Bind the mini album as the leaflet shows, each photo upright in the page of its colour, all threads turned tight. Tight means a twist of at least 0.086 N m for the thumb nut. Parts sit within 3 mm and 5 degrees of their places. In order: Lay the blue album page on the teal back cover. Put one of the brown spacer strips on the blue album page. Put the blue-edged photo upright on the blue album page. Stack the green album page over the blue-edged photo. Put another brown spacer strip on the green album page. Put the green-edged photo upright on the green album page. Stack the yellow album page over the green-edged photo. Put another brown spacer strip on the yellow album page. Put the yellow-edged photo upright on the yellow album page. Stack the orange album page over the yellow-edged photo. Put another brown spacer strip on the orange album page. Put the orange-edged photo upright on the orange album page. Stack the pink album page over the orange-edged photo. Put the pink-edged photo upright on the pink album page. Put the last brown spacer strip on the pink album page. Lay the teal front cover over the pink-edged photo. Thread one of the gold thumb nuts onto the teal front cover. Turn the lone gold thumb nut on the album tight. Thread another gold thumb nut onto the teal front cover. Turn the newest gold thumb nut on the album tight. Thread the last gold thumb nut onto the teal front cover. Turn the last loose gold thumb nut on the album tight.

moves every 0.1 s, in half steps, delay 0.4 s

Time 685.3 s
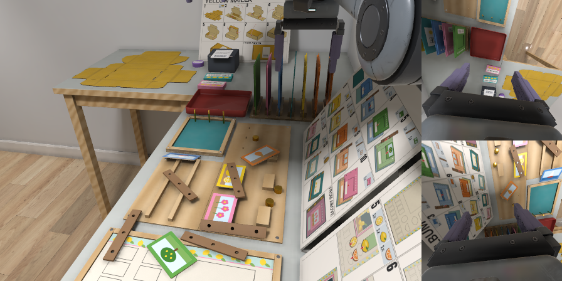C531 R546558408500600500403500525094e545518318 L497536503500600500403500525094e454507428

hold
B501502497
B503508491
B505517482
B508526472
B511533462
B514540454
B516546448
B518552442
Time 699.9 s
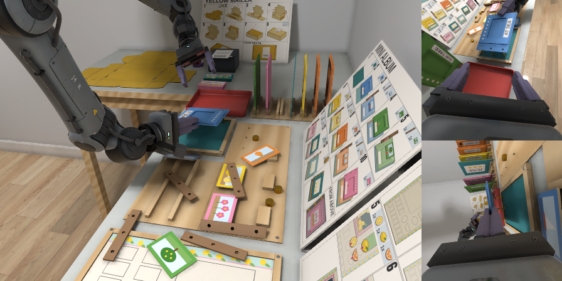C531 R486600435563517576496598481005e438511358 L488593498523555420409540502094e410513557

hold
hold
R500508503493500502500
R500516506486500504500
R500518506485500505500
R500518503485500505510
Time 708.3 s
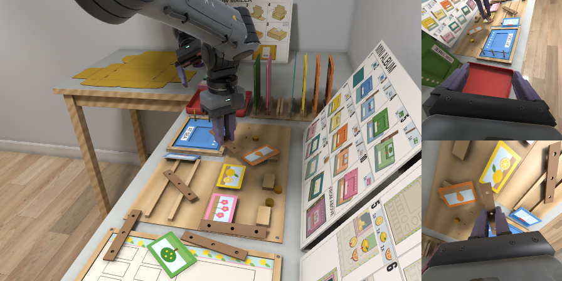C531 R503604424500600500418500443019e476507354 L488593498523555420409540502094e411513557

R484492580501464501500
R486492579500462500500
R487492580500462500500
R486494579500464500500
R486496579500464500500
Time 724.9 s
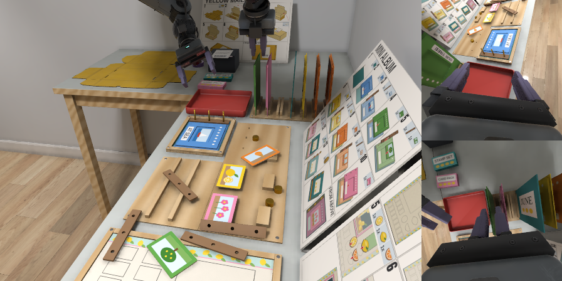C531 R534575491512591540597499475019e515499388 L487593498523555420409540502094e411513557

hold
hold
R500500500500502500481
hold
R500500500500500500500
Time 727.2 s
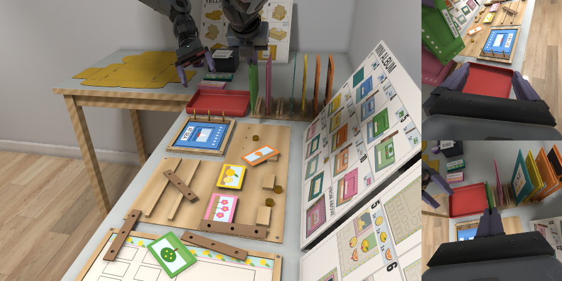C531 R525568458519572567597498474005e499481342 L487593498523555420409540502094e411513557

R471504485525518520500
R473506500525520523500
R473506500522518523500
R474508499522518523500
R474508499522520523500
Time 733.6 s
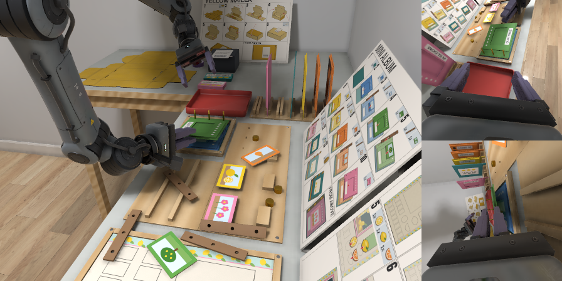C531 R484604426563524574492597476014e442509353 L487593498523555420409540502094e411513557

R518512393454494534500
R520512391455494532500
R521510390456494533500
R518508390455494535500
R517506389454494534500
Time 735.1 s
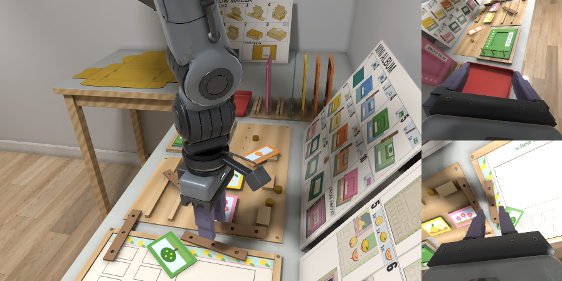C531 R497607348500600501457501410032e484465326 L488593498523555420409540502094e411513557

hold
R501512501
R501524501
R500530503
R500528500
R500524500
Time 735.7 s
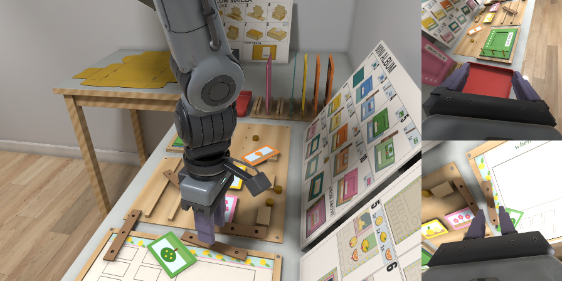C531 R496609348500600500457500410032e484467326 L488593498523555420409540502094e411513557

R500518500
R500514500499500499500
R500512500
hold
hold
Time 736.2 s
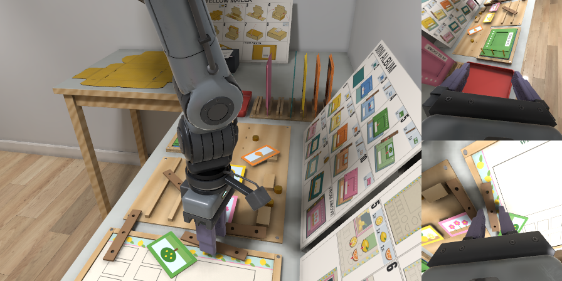C531 R496615348500600500457500410032e481474328 L487593498523555420409540502094e411513557

R501500499500500500495
R500500500
R500500500500500500495
R500500500500500500495
hold
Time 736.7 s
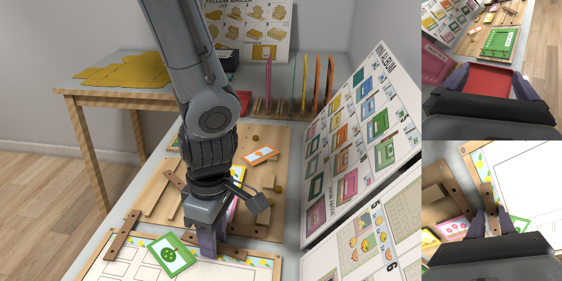C531 R496617348500600500457500410032e481476329 L488593498523555420409540502094e411513557

R500500500500500500495
hold
R500500500500500500495
R500500500500500500495
hold
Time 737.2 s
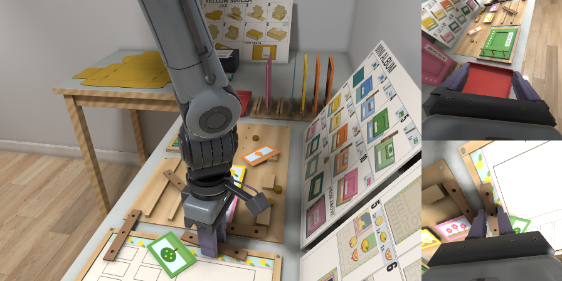C531 R496617348500600500457500409022e481476329 L487593498523555420409540502094e411513557

R500500500500500500495
R500500500500500500495
hold
R500500500500500500495
R500500500500500500504
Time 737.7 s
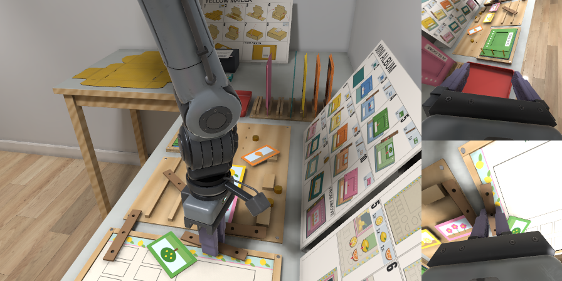C531 R497617348500600500457500409019e481476329 L487593498523555420409540502094e411513557

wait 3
R500484500
R499470501
R499460516
R499458537501498501500
R498470568501496501500
R499486594500496500500
R499494606500496500500
R500492608500496500500
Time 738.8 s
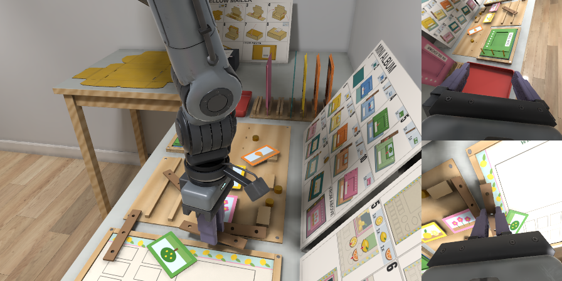C531 R496609352500600500458500409019e483469327 L487593498523555420409540502094e411513557

R500492605500494500500
R500492605
R501492606501496501500
R501492606500494500500
R500492605
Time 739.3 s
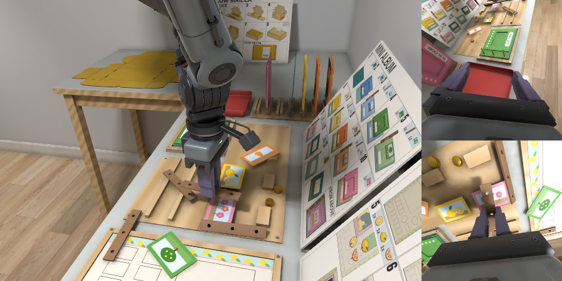C531 R496606379500600500462500407019e483478331 L488593498523555420409540502094e411513557

R497492605500496500500
R500492605500496500500
R500492605500496500500
R500492605500494500500
R500494605
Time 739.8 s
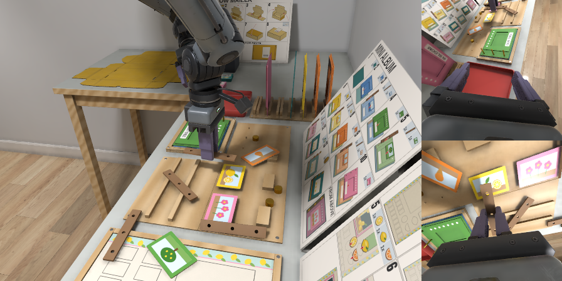C531 R495604409500600500466500406019e482494342 L487593498523555420409540502094e410513557

R500494605500496500500
R499492606500494500500
R500490605
R500492605500496500500
R500496599500496500500
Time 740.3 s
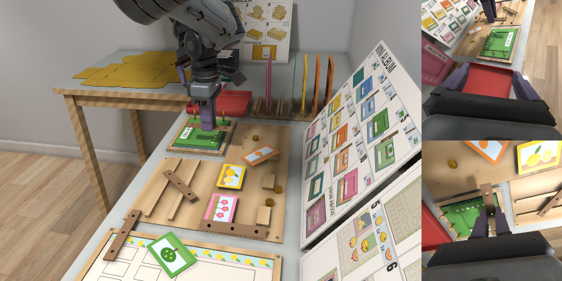C531 R495602441500600500471500404019e483511363 L487593498523555420409540502094e411513557

R499500588500496500500
R499510555
R500520518
R500520500
R500514497
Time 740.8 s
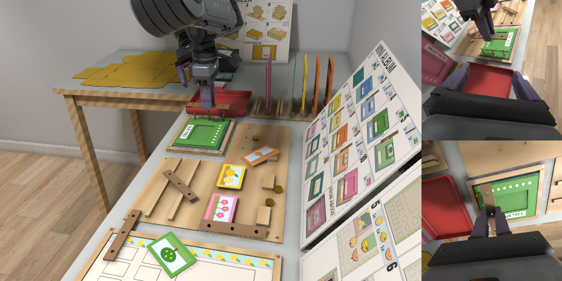C531 R495600465500600500474500403019e484519389 L487593498523555420409540502094e410513557

R500508500
R500506500
hold
hold
hold
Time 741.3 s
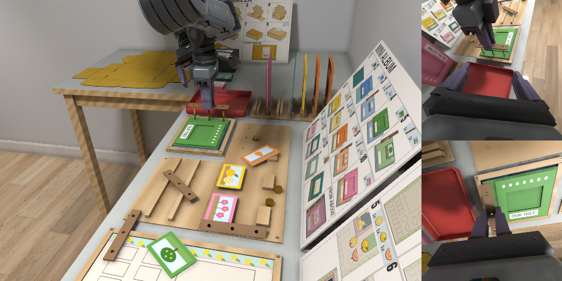C531 R494605468500600500475500403019e485519391 L487593498523555420409540502094e411513557

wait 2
R500502500500500500490
hold
R500504500
R501508501499498501500
R501508501
R501508501
R499510499499500499500
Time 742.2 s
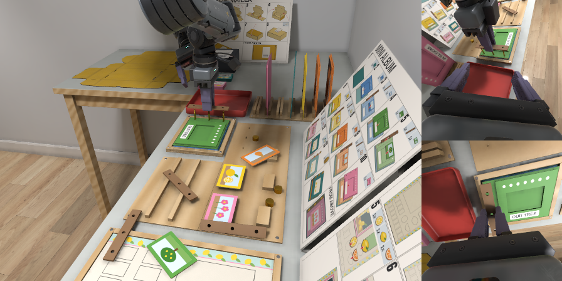C531 R494605468500600500475500403019e485519391 L487593498523555420409540502094e411513557

R499510499
R500510500
R500510500
R500510500
R500510500
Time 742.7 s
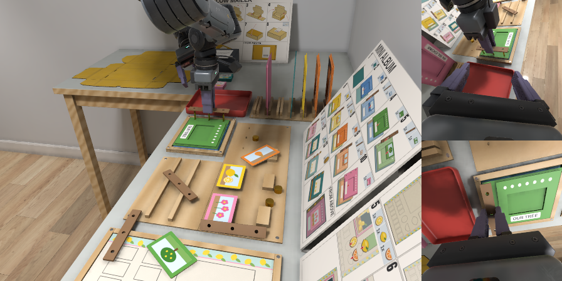C531 R495608468500600499476499403019e486519393 L488593498523555420409540502094e411513557

R500510500
R500510500
R500508500
R500508500
R500510500
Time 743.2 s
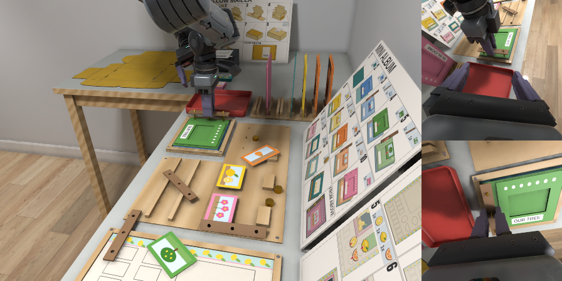C531 R495611468500600499476499403019e487519393 L487593498523555420409540502094e411513557

R500508500
R500504500500500500510
hold
hold
hold
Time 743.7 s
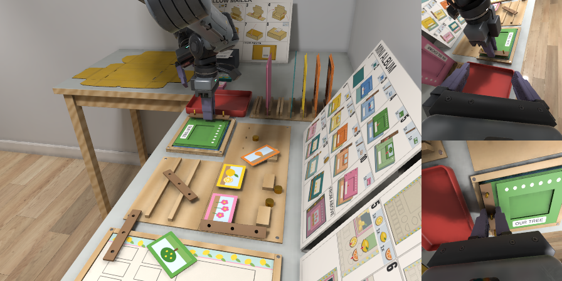C531 R494613468500600499476499403019e487518394 L487593498523555420409540502094e411513557

hold
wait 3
R501482501
R500460500500500500537
R500442494500502500500
R498436482501504501500
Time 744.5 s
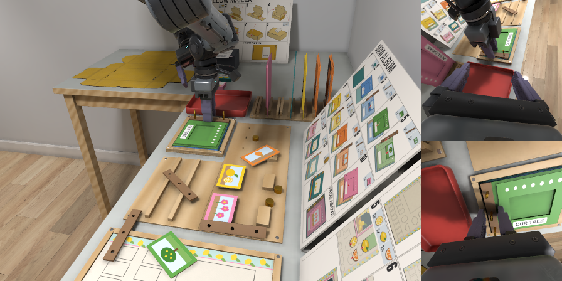C531 R494614468500600499476499403029e487518394 L487593498523555420409540502094e411513557

R493460448500508500500e473502449
R488490414500514500500e474492418
R483504396500516500500e479480401
R485504395500516500500
R485504397500516500500
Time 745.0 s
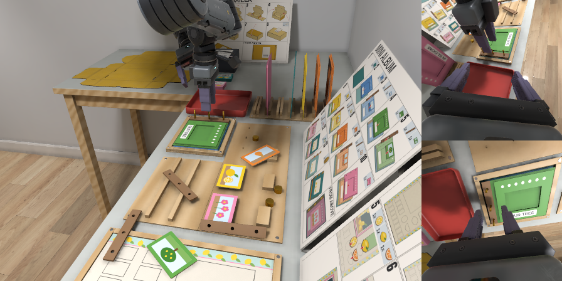C531 R494601465500600500473500404057e483519387 L488593498523555420409540502094e411513557

R485506397500516500500
R485506397500516500500
R485504397500516500500
R485504397500516500500
R485504397500516500500
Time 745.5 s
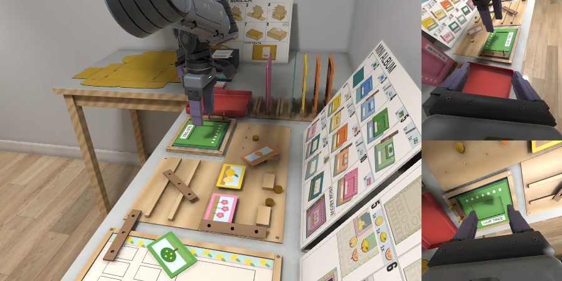C531 R491601437500600500459500409066e479510360 L487593498523555420409540502094e410513557

R483504399500516500500
R483504399500514500500
R485504397500514500500
R485504397500516500500
R485504397501516501500
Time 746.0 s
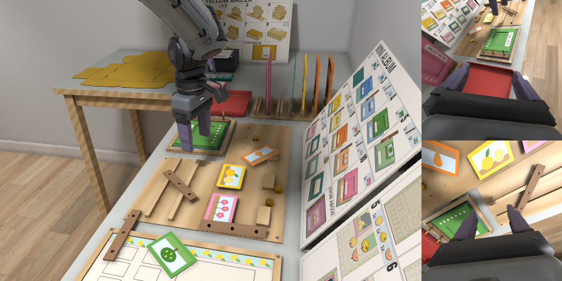C531 R487602409500600500445500416066e478492339 L487593498523555420409540502094e410513557

R485504397500516500500
R485504397500516500500
R483504399500516500500
R486504399500516500500
R485506400500516500500
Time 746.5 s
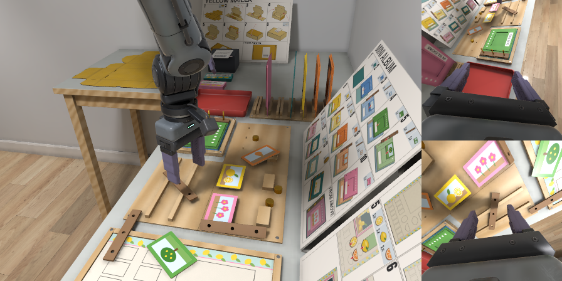C531 R483604380500600500434500425066e479474328 L487593498523555420409540502094e410513557

R487510410500514500500
R488512427500512500500
R494516459
R498518487
hold
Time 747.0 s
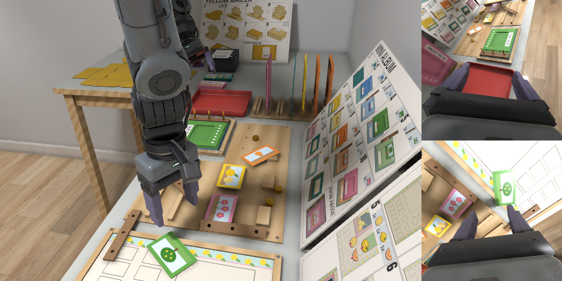C531 R479605353500600500423500436066e481464324 L488593498523555420409540502094e410513557

R500504500
hold
hold
hold
R501510501
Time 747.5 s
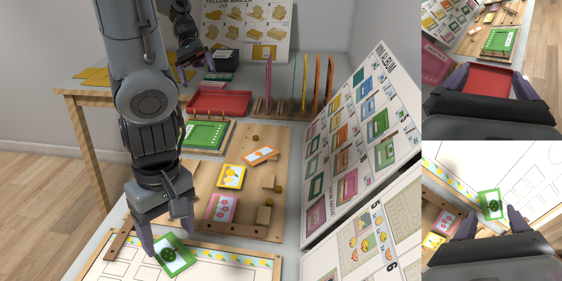C531 R478609345500600500420500439066e479465324 L488593498523555420409540502094e410513557

R501522499
R501526499
R500526497
R500522500499498499500
R500518500
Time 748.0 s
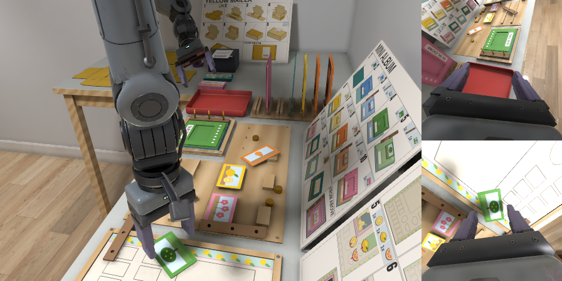C531 R478611345500600500421500439066e478468325 L487593498523555420409540502094e410513557

R500514500500500500500
R500510500
hold
hold
R500502500500500500497
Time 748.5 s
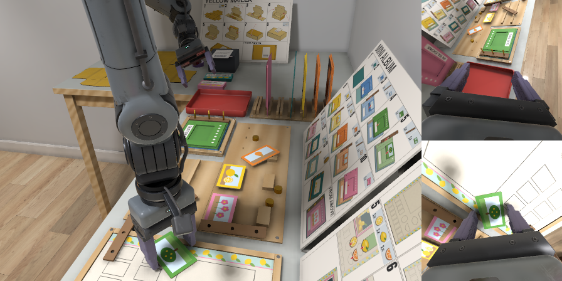C531 R478617345500600500421500439066e475473326 L488593498523555420409540502094e410513557

hold
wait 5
R500502500499500501497
R499502499499500501497
R499502499500500500497
R497502497500500500497
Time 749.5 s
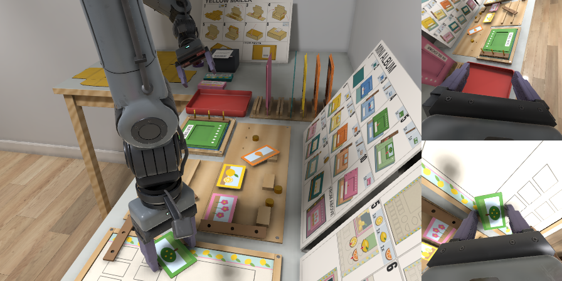C531 R478617345500600501421501439063e475474326 L488593498523555420409540502094e410513557

R497502497499500501497
hold
R496502496499500501497
hold
R496502496499500501497
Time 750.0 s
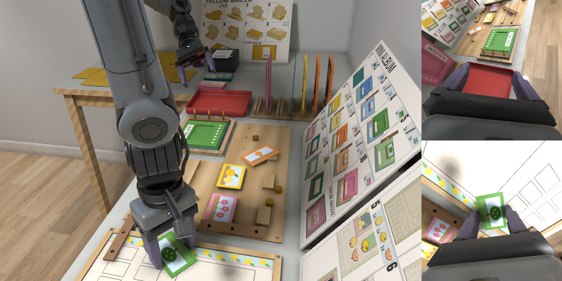C531 R478617345501600501421501439056e475474326 L488593498523555420409540502094e410513557

hold
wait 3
R496488496
R494472497497498503500
R499462513497490500500
R503462535499478501500
